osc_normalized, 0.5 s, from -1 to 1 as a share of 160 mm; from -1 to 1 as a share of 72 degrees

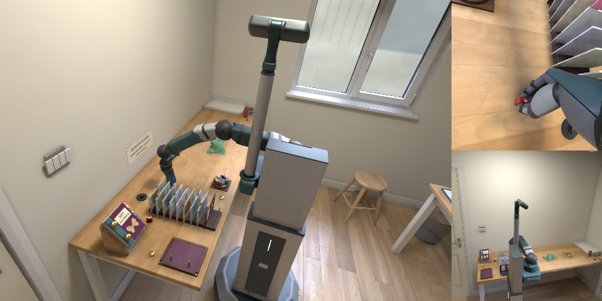R 0 637 30, 39 41 -82, -50 -66 -56, 10, tips 15 33 124, 21 58 126, 4 58 125. Base. Camera -954 62 967, 82 22 -53, 31 -95 9

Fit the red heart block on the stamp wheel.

[0.246, -0.060, 0.198, 0.028, -0.005, -0.157, 1.00, 0.000, 0.000, 0.000, 0.000, 0.000, 0.000, 0.000, 0.000, 0.000, 0.000, 0.000, 0.000]
